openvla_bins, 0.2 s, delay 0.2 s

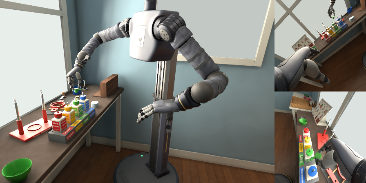R -392 -25 1116, 20 98 9, -73 21 -65, 11, tips 15 28 124, 15 64 125, 6 45 62, -10 43 56, -22 42 51. L 68 129 685, -29 88 39, 91 38 -17, 96, tips 15 12 123, 21 -106 124, 4 -106 125, -13 -107 122, -28 -104 102. Base. Camera 1362, 4 -94 -33

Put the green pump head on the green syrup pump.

130 137 124 128 133 129 0 128 128 128 128 128 128 128 128 128 128 128 128 128 128 128 128 128 128 128 128 128 255 128 128 128 128 128 128 128 128 128 128 128 128 128 128 128 128 128 128
